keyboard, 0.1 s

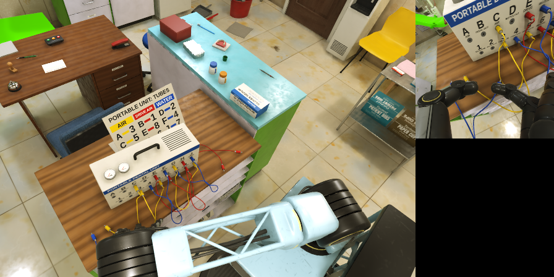R -218 1187 366, -39 62 69, 92 30 25, 24, tips 0 -25 158, 30 124 157, 0 23 160, -30 125 157. Base. Camera 1303, 8 80 59, 100 -9 0

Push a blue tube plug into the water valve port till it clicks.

> f6 w2 i1 e2 l4 x1
